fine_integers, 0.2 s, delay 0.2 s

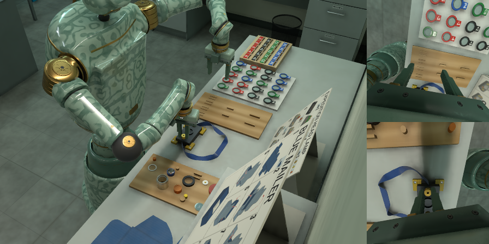R 391 -9 51, 0 0 -100, -98 -22 0, 17. L 393 285 152, 0 0 -100, 100 -1 0, 68. Base. Camera 898 -881 1049, -37 63 -68, 87 49 -2
39051,-893,5095,24539,-19597,40,1655,39308,28457,15206,22364,22063,-29,6780,0,0,0

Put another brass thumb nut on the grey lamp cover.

39046,-827,4385,24541,-19605,47,894,39306,28451,15206,22366,22064,-26,6780,14,18,-1
